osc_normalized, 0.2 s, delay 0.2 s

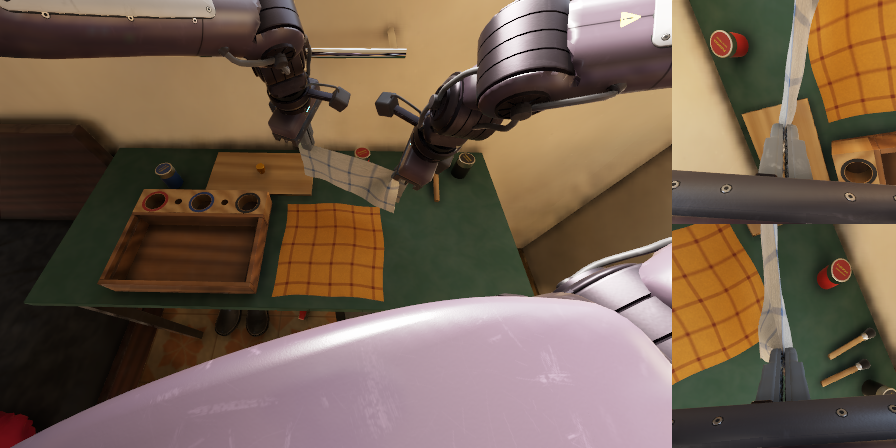R 419 -235 195, 37 5 -93, 73 -63 26, 2. L 550 -82 196, 19 -16 -97, -74 63 -25, 2. Base. Camera 121 -22 583, 49 -14 -86, -27 -96 0

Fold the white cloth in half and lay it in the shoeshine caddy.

[0.000, -0.002, 0.000, 0.000, 0.000, 0.000, 1.00, 0.000, -0.002, 0.000, 0.000, 0.000, 0.000, 1.00, 0.012, 0.096, 0.195]
